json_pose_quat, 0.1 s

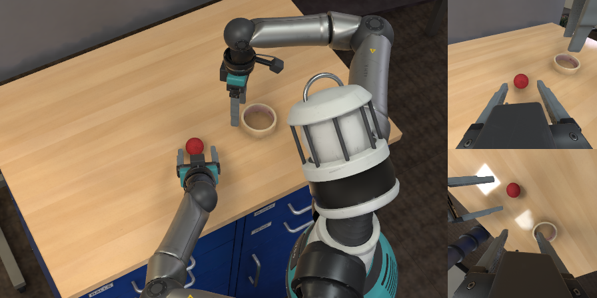R 285 -384 138, -7 10 -99, 2 -99 -11, 62. L 356 -290 66, 26 -80 -54, -93 -35 6, 64. Camera 102 622 1521, 11 -54 -83, -96 -26 4
{"right": {"position": [0.285, -0.384, 0.138], "rotation": [0.052, -0.998, -0.014, 0.033], "gripper": 0.062}, "left": {"position": [0.356, -0.290, 0.066], "rotation": [0.294, 0.730, -0.488, 0.377], "gripper": 0.064}}

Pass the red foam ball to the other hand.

{"right": {"position": [0.286, -0.385, 0.138], "rotation": [0.052, -0.998, -0.013, 0.034]}, "left": {"position": [0.356, -0.291, 0.065]}}
